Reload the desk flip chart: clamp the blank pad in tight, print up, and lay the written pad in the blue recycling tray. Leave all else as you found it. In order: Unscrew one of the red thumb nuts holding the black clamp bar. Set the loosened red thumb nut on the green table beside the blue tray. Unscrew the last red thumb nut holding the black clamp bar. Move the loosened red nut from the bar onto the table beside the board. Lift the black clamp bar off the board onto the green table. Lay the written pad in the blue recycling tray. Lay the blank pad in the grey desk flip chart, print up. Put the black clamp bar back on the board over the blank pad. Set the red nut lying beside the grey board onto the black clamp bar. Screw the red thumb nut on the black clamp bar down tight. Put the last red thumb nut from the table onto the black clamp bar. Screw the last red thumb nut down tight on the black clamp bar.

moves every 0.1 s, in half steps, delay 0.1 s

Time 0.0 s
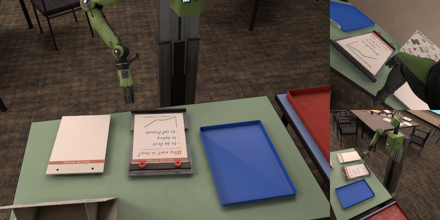C545 R450757538500600500521500402096t515488623i521606624m504606625r487607622e405666607

hold
Rm500498500
Ri498500500m500481499r500489501
Ri496500500m500456485r500458494
Ri495500500m502446462r502437467
Rm502460457r503451448
Ri498500500m502484470r502480459
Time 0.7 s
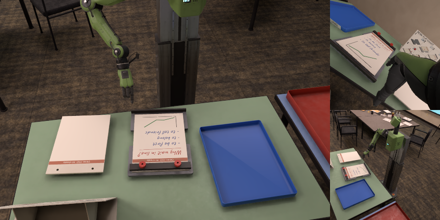C545 R450757538500600500521500402076t515488623i517605624m505552598r489549601e405666607

Rr501497481
Rm500499494r500499493
Rt500501500i500499500m500500496r500500494
R498500494499500503500t500509501i500491501r500501496
R492500486498502505500t500514501i500488501
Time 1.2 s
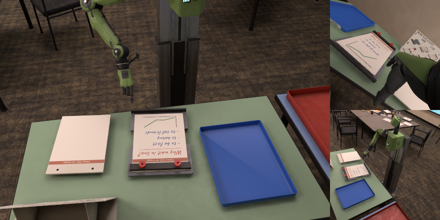C545 R450757538500600500521500402070t515489623i515604624m506544575r490540567e405666607

R487500473494506511500t500515501i500485501
R481502458491508516500t500507501i500497501
R478500444489510521500t500517500i500482500m500500498r500500499
R479500435491514525500t500504500i500496500m500500499r500499500
R489502433495514526500r500500501
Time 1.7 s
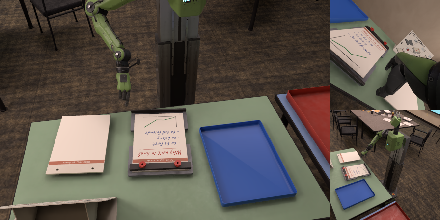C545 R444757527485599494515496401037t515511625i515582626m506544574r490540566e409674608

R501502433499514524500m500500501r500500501
R519502434503510518500i500501500
R536502439510506513500
R551502443513502510500
R565500446514498503500
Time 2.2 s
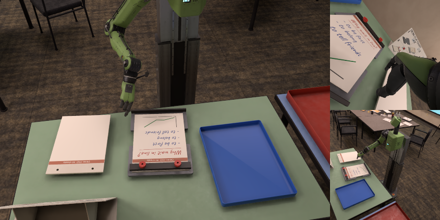C545 R448758510468595499505501400042t515508625i515585626m506544574r490540566e430700604

R576498448517494500500
R585498449518488497500
R595496452517484493500
R598496455514482492500
R597494457513480490500
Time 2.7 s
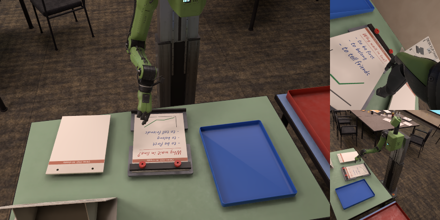C545 R471757497470595511515516403042t515508625i515585626m506544574r490540566e457715586

R599494461512478491500
R600488465512476491500
R599480467510474492500
R598472470508474493500
R597464473507474491500
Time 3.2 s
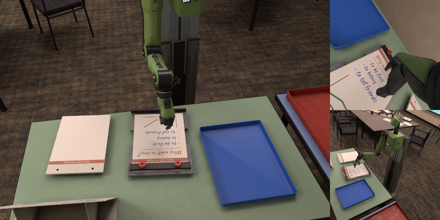C545 R498754487474595515538525411042t515508625i515585626m506544574r490540566e480716570

R592456477505474491500
R587450481504474494500
R577452487504476494500
R563458490502480495500
R545470495501484497500
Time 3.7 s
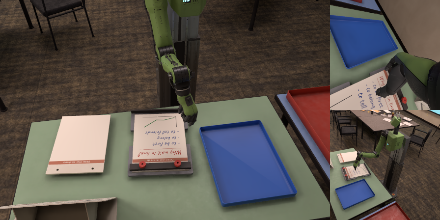C545 R520742481476596514560526424042t515508625i515585626m506544574r490540566e497711559

R531480496501490497500
R516488498
R506496500500498500500
R503498501
R501500502500500500500
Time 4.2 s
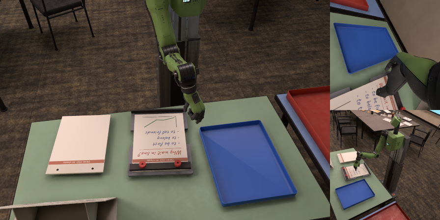C545 R526738480477596513565525429042t515508625i515585626m506544574r490540566e502708556

R500500500
R500500500 B505500497
B517500489
B532499479
B545499471
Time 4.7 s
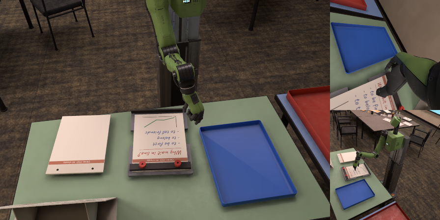C545 R524737477477597513564525427042t515508625i515585626m506544574r490540566e502708553

B553499468
B554498466
R498500501 B549498468
B539499476
B524500486
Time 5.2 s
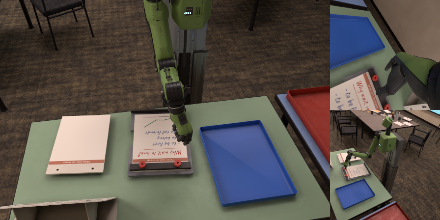C545 R511738449479596516554525420042t515508625i515585626m506544574r490540566e498708530

R502496506
hold
hold
hold
hold
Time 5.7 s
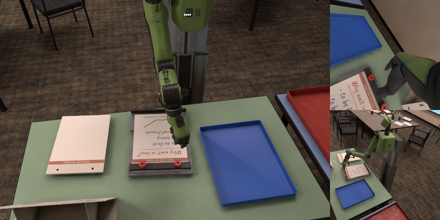C545 R509737447479596516553525419042t515508625i515585626m506544574r490540566e498708524

hold
hold
R501498502
hold
hold
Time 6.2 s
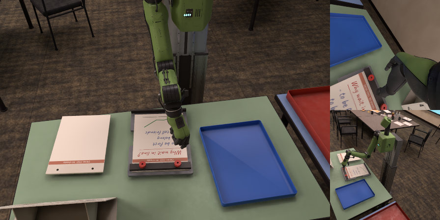C545 R509738446479596516553525419042t515508625i515585626m506544574r490540566e497708524

R499502498
R500510500e500510500
R501524502e500526500
R501540502e500538500
R500550500e499542503
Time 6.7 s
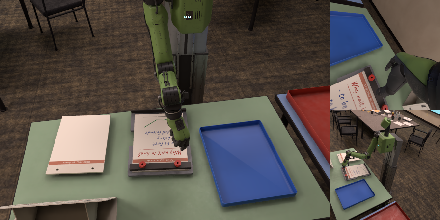C545 R509742446479596516553525419042t515508625i515585626m506544574r490540566e497710524

R500550500e499542503
R500544500e500542500
R500540500e500542500
R500540500e500542500
R500540500e500542500
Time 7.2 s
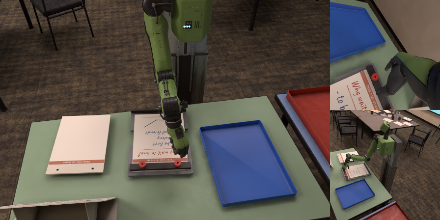C545 R509755446479596516553525419042t515508625i515585626m506544574r490540566e497722525

R500540500e500542500
R500538500e500540500
R500530500e501538497
R500516500e500528496
hold
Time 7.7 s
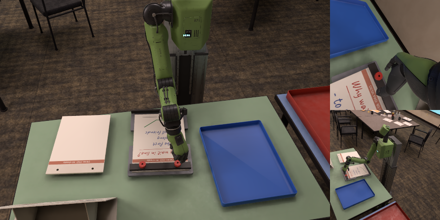C545 R509764446479596516553525419042t515508625i515585626m506544574r490540566e497733524

R502500499
hold
hold
R500504500
R500514500
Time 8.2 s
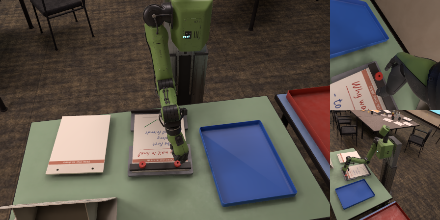C545 R509764446479596516553525419042t515508625i515585626m506544574r490540566e498735524

R502526499
R501534497
R501536497
R500536500
R499530503
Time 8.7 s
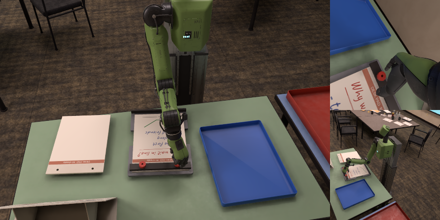C545 R509772446479596517553525419042t515508625i515585626m506544574r490540566e497735525

R493516514499500503500
R488504524
R496500527500500500500
R507502529501498497500i500496500
R507502534i501492500
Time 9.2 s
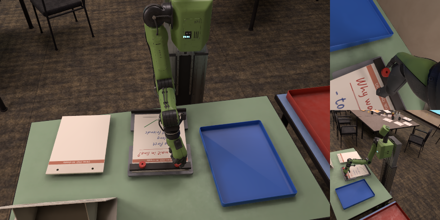C545 R508775450479596515553525419046t515508625i514593625m506544574r490540566e496738530

R498502533i501489501
R485502527503500501500i501487501
R474500517501502504500i500488500
R469500504500502504500i499491500
R469498493500502506500
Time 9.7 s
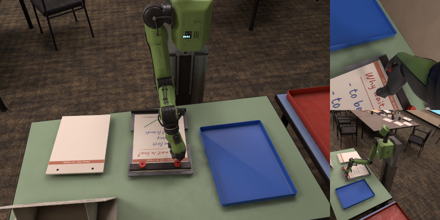C545 R506775456478596516553526419040t515508625i517581625m506544574r490540566e496740536

R472500483500504506500i497501500
R476502473i497504500
R486502469i498508500
R498502468i498511500
R511502472i499513500
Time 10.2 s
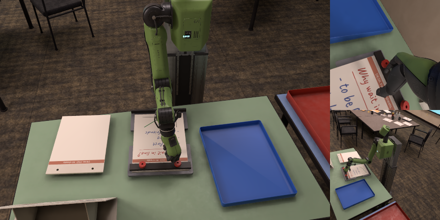C545 R501774452475595516551527418036t515508625i515574625m506544574r490540566e493739532

R522504480501498497500i499515500
R531504492500498496500i501514499
R535502506502496495500i502510499
R531500518502496495500
R521500526500498496500i503499501
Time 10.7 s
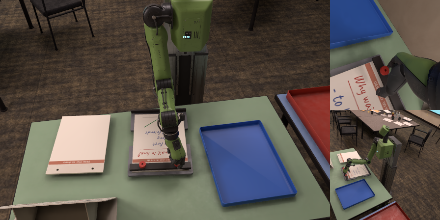C545 R506775449477596516553526419046t515508625i513594624m506544574r490540566e495737529

R510500531i503495501
R501500530i503491501
R489500526i502488501
R479500519501500504500i500487501
R471500507502502506500i499487501
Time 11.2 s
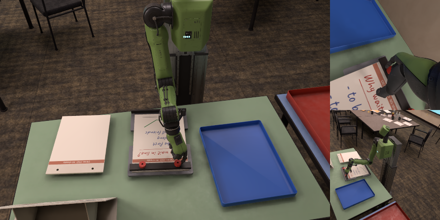C545 R507775456479596516554525419045t515508625i518592625m506544574r490540566e497740535

R467498494500504506500i499490501
R469500482
R474502472500502504500i498500500
R485504467i497505500
R496504469i497510500
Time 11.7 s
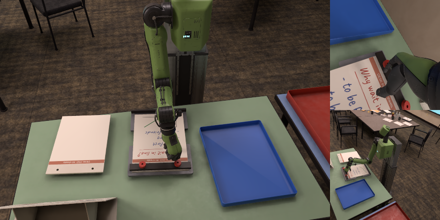C545 R501774453475595516552527419036t515508625i518573625m506544574r490540566e493740533

R509504473i496514500
R520504479501500497500i497518500
R532504489500498496500i498520500
R537504502502498495500i499519499
R535502518502496495500i501510499
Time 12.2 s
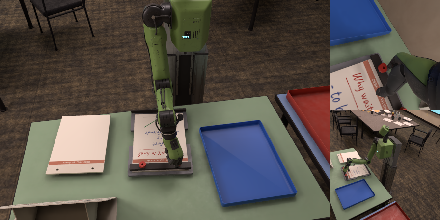C545 R504775448477596516552526418044t515508625i512590625m506544574r490540566e494738529

R524500527500498496500i503502500
R509500529i503497500
R498498527i502494501
R487500522501500502500i501491501
R479500517501500504500i500489501
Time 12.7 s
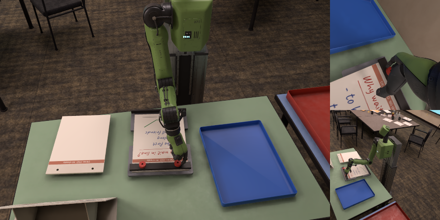C545 R508775455479597516554525419048t515508625i516597624m506544574r490540566e497740535

R471500507500502506500i499486501
R466500496i498487501
R473500491500504504500i497491500
hold
Ri497501500
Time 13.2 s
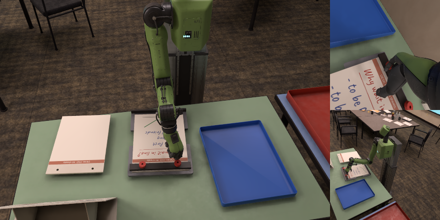C545 R503774456476596516552526419039t515508625i517579625m506544574r490540566e495740536

Ri496504500
Ri496506500
R493502494i497507500
R489502483i498508500
R485502474500502504500i499509500
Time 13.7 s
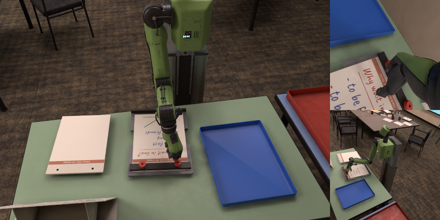C545 R503774456476596516552527419038t515508625i514578625m506544574r490540566e494740536

R489502468i499512500
R499504466i499514499
R512504470502500499500i499516499
R524504478501498497500i501517499
R531502492500498496500
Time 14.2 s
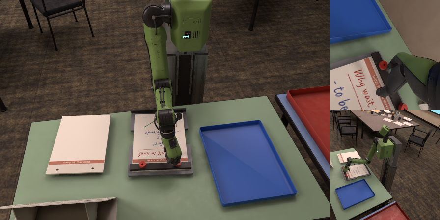C545 R502774449475596516551527418043t515508625i512587625m506544574r490540566e493738530

R530500505500498496500
R524500516500498496500i502499500
R518500523500498496500i502496501
R508500527i502493501
R500500528i501491501
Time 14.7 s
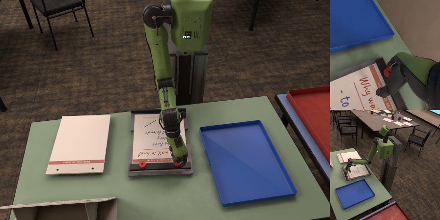C545 R509774452479597516554525419048t515508625i515596624m506544574r490540566e497738531

R488500524501500502500i501489501
R477498518501500504500i500488501
R470500505500502506500i499488500
R469500493i498491500
R469500480500504506500
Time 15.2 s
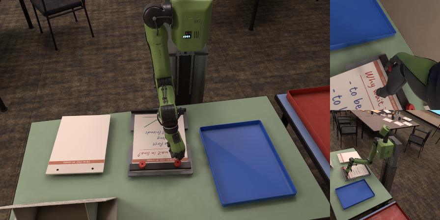C545 R505774457477596516553526419040t515508625i518582625m506544574r490540566e496740536

R471502471500504504500
R482504466i497506500
R496504467i497510500
R511502472i497514500
R522504479501500497500i498517500
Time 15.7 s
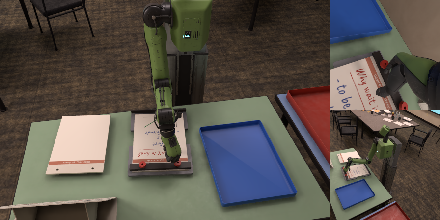C545 R501774451475596516551527418035t515508625i514572625m506544574r490540566e493739531

R531504490502498495500i499519500
R537504502502496495500i500520500
R537504518502496495500i502511499
R526500526500496496500i503502500
R507498529i502497501
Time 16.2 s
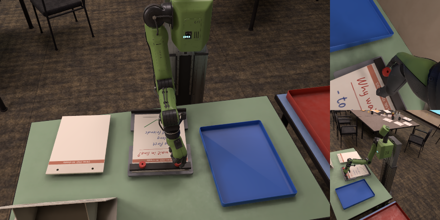C545 R509774451479596516553525419048t515508625i514597624m506544574r490540566e497738531

R495500526i501494501
R487500520501500502500i501492501
R481500516501502504500i500489501
R471500507500502504500i499487501
R465500494500504506500i498488501
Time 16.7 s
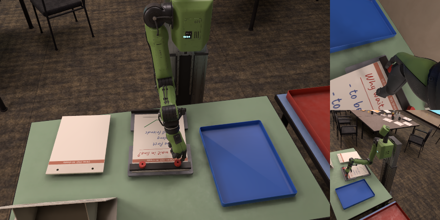C545 R507774457478596516553526419045t515508625i518592625m506544574r490540566e497740536

R466500479500504506500i498492500
R470502469500504504500i497498500
R482504466i497504500
R496504467i496509500
R508504471i496513500
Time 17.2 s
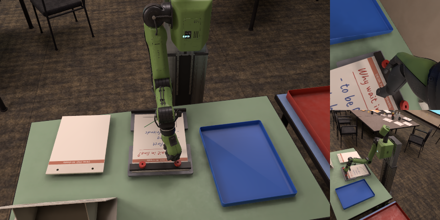C545 R501774452475595516551527418035t515508625i516572625m506544574r490540566e493739532

R519504477501500497500i497517500
R530504488500498496500i499520500
R537504501502496495500i499521499
R537504518502496495500i501510499
R523500525500498496500i502502500
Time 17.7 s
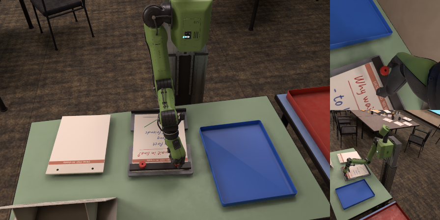C545 R507774449478596516553526419046t515508625i512594624m506544574r490540566e496737529

R505500528i502498500
R495500526i502495500
R487500522501500502500i501492501
R478500515i500490501
R471500503500502504500i499492501
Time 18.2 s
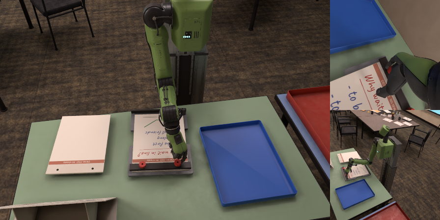C545 R507774456479596516554525420045t515508625i517591625m506544574r490540566e497740535

R468498491500504506500i498494500
R469500480500504506500
R471504471498504505500t500502500i497500500
R478504466493508503500t500503500i498505500
R490506463488514496500t500502500i499502501
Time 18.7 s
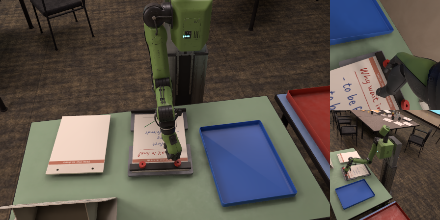C545 R501773453475596515551526418036t515509625i516575625m506544574r490540566e493740534

R513508463480520488500t500504500i500501500
R535508465474522482500t500505500
R544506476475518480500t500505500
R541506488483512483500i500496500
R524504495490506491500t500515498i501485498m500500498r500500498
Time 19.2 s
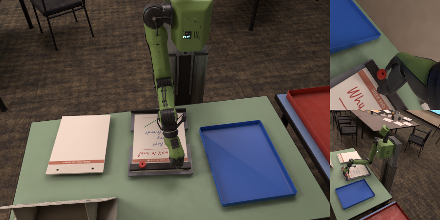C545 R508776444489599500538504408031t515515625i515577625m506544574r490540566e495740536

Rt500506499i500495499m500500499r500500499
Rt500498500i500506500m500500501
Ri499511501r500500501
Ri499506501m500500501
hold
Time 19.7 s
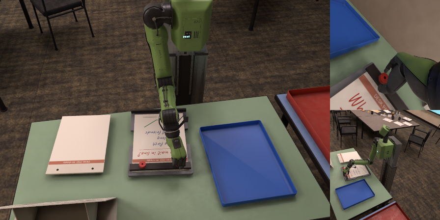C545 R510776444492600497537500407029t515517624i515578625m506544575r490540566e497741538

R502498499
R500496500t500506500i500496500
Rt500506500i500495500
Ri500495500
Rt500504500i500495500
Rt500504500i500495500
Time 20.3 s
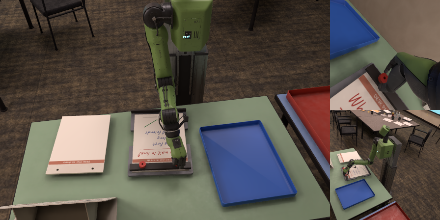C545 R510775444492600497537500407022t515522624i515573626m506544574r490540566e497741538

Rt500504500i500494500
Rt500504500i500494500
Rt500504500i500497500
Rt500505499i501494499m500500499r500500499
Rt501512497i502488497m500500497r500500497
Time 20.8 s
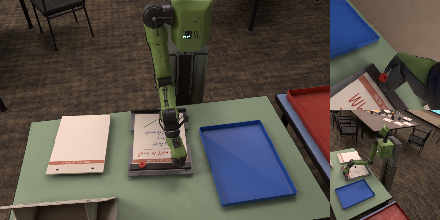C545 R510775444492600497537500407015t515526625i515568626m506544574r490540566e497741538

Rt501517495i502482494
Rm500500497r500500497
Rt501518495i502482494m500500497r500500497
Rt502518495i503483495m500500497
Rm500500497r500500497
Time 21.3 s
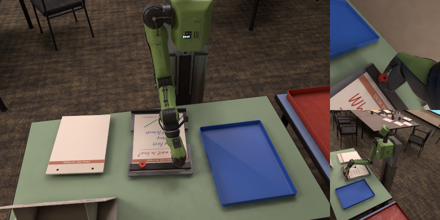C545 R510776444492600497537500407013t515527624i515566625m506544570r490540562e497741538

hold
R500496500m500500497r500501497
R502490499
R503480497500498500500m500500497r500501498
R507472491
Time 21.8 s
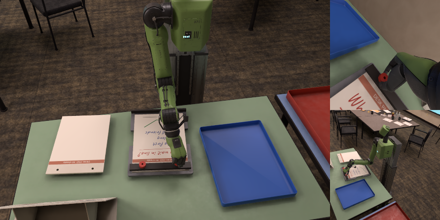C545 R510775444492600497537500407013t515527624i515566625m506544566r490541558e497741538

R518478476500494500500
R533488459500492500500m500501498r500501499
R544496448502490499500
R552502445502490499500
R554502446500488500500
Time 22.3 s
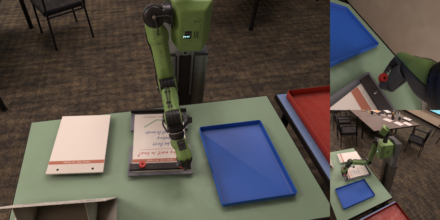C545 R517770436492600497542501409014t515527624i515566625m506545563r490542556e500736529

R554500451498488501500
R553500455498488501500
R551504460498490501500
R542516466498494501500
R532528472
